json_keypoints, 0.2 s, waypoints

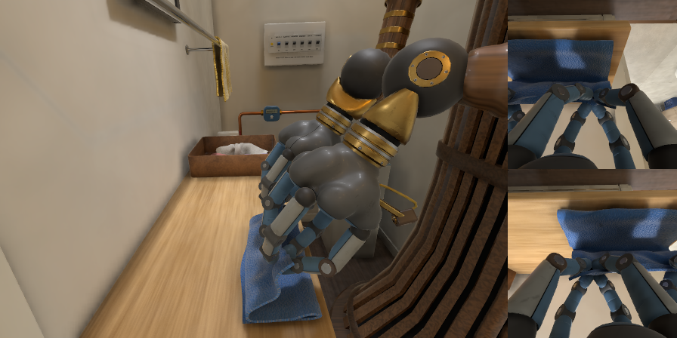R 512 180 952, 56 0 -83, 59 70 40, 8, tips 0 -15 176, 14 -2 175, 0 13 174, -11 3 173. L 513 335 952, 56 0 -83, -59 71 -40, 9, tips 0 16 176, 15 4 177, 0 -12 174, -11 -2 174. Base. Camera 533 632 1202, 3 -93 -36, -100 -2 -3
{"right": {"points": [445.4, 180.4, 1051.9, 504.0, 170.4, 946.7, 520.7, 190.5, 958.0], "thumb": [0.0, -15.1, 176.2], "index": [13.7, -2.2, 175.3], "middle": [0.3, 13.0, 174.1], "ring": [-11.2, 2.7, 173.3]}, "left": {"points": [444.9, 334.4, 1051.4, 504.3, 344.9, 946.7, 521.1, 324.7, 958.1], "thumb": [0.0, 16.1, 176.4], "index": [15.5, 3.7, 176.5], "middle": [-0.1, -12.1, 174.5], "ring": [-10.7, -1.5, 173.8]}, "base": [0.0, 0.0, 0.000]}

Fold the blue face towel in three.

{"right": {"points": [426.8, 180.1, 1035.6, 496.8, 173.2, 937.9, 507.9, 187.3, 946.9], "thumb": [0.0, -9.0, 172.5], "index": [2.7, -0.3, 169.3], "middle": [-0.3, 5.5, 169.3], "ring": [-4.0, -0.2, 169.1]}, "left": {"points": [426.7, 334.3, 1035.3, 497.2, 341.7, 937.9, 508.2, 327.5, 946.9], "thumb": [0.0, 9.1, 172.0], "index": [2.6, -0.1, 168.7], "middle": [0.1, -2.6, 169.9], "ring": [-3.0, 0.0, 169.7]}, "base": [0.0, 0.2, 0.000]}
